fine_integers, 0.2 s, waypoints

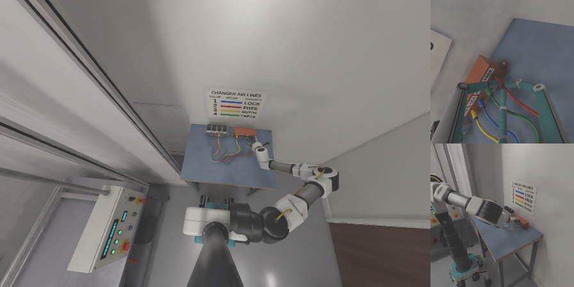R 640 -267 47, 72 4 -70, -69 -4 -72, 11, tips 0 -14 200, 9 7 198, -8 7 198. Base. Camera 38 -4 1150, 44 5 -89, 9 -100 -1
64025,-26743,4725,-17948,16871,-7148,1139,0,-1420,19966,886,729,19765,-780,718,19778,0,0,0

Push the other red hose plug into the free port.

64163,-26698,4736,-17382,16447,-7788,0,0,-1412,19964,-47,667,19500,168,483,19417,0,-4,0
